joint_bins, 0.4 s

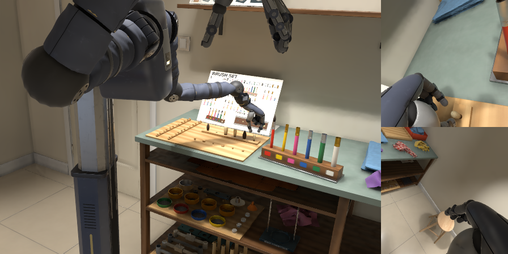R joints -49 80 105 116 98 -107 17, 315 -469 582, 0 0 -100, 100 0 0, 96, tips 15 -12 123, 21 106 124, 4 106 125, -13 107 122, -28 104 102. L joints -2 33 23 80 39 -56 -14, 460 562 74, 0 0 -100, -97 -24 0, 12, tips 15 -27 124, 15 -66 125, 6 -43 74, -10 -40 66, -21 -39 60. Torso joints 851. Base. Camera 282 -1073 643, -7 94 -33, 100 9 3

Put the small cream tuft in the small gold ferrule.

128 128 128 128 128 128 128 255 128 128 128 128 128 128 128 128 128 128 128 128 128 128 128 131 124 124 111 130 142 119 22 128 128 129 128 129 128 127 128 128 128 128 128 128 128 127 128 128 128 128
